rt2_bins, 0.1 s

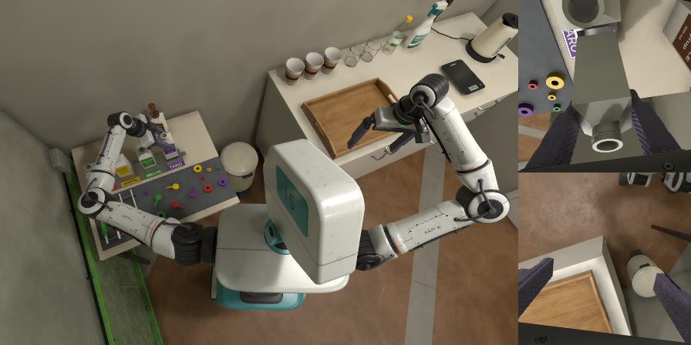R 360 -289 521, 0 0 -100, 0 100 0, 128. L 520 416 157, 23 -45 -87, 89 45 0, 56. Base. Camera -59 140 1231, 39 -10 -91, 2 -99 12

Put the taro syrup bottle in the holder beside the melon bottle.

0 128 128 128 128 128 128 0 128 128 121 128 128 128 154 128 128 128
